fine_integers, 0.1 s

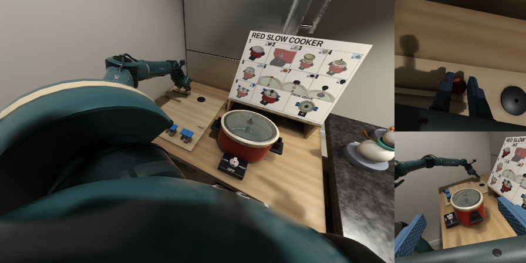R 521 -168 341, -17 97 -18, 98 17 0, 110. L 525 692 53, 54 17 -82, 29 -96 -1, 22. Base. Head 50 49. Camera 80 60 503, 42 51 -75, 77 -64 0
52125,-16769,34116,-11977,-14247,-10014,11000,52459,69229,5294,-28802,-4168,-8993,2208,0,0,0,8757,8480

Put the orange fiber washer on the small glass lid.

52085,-16783,34114,-11978,-14249,-10019,11000,51702,65183,8571,-28838,-4167,-9013,1021,-5,-10,-3,8753,8480
